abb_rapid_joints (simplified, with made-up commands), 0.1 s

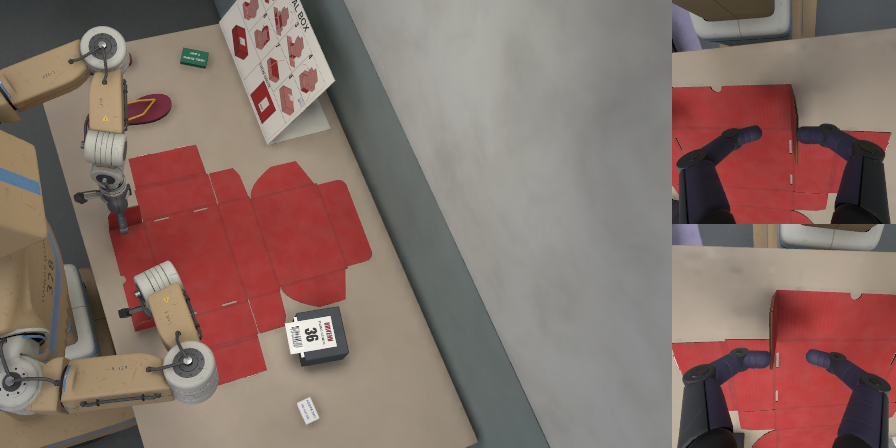R joints 101 19 -106 123 -70 0 102, 295 -131 84, 0 9 -100, -1 100 9, 36, tips 0 -21 123, 0 31 131. L joints 102 17 -106 130 -69 -3 112, 263 127 85, 1 -9 -100, -1 100 -9, 36, tips 0 21 123, 0 -31 130. Torso joints 469. Base. Camera 234 -587 1760, 29 30 -91, 93 -32 19
T_ROB_R: MoveAbsJ [100.9,19.3,-105.6,122.7,-69.8,-0.3,101.9], v10, fine, tool0;
T_ROB_R: g_MoveTo 36.0;
T_ROB_R: Set_thumb [0.0,-21.4,122.8];
T_ROB_R: Set_index [0.0,31.1,130.8];
T_ROB_L: MoveAbsJ [101.7,17.1,-105.9,130.5,-69.4,-3.2,112.1], v10, fine, tool0;
T_ROB_L: g_MoveTo 35.8;
T_ROB_L: Set_thumb [0.0,21.3,123.3];
T_ROB_L: Set_index [0.0,-31.1,130.3];
Set_torso [469.4];
Set_base [0.0,0.0,0.0];

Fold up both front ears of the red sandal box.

T_ROB_R: MoveAbsJ [98.1,16.9,-104.7,120.5,-67.0,-3.3,102.0], v200, fine, tool0;
T_ROB_R: g_MoveTo 34.8;
T_ROB_R: Set_thumb [0.0,-20.7,128.0];
T_ROB_R: Set_index [0.0,31.4,131.0];
T_ROB_L: MoveAbsJ [98.9,14.5,-105.2,127.5,-66.7,-6.0,111.5], v200, fine, tool0;
T_ROB_L: g_MoveTo 35.7;
T_ROB_L: Set_thumb [0.0,21.4,129.3];
T_ROB_L: Set_index [0.0,-31.7,130.8];
Set_torso [466.8];
Set_base [0.1,0.0,0.0];
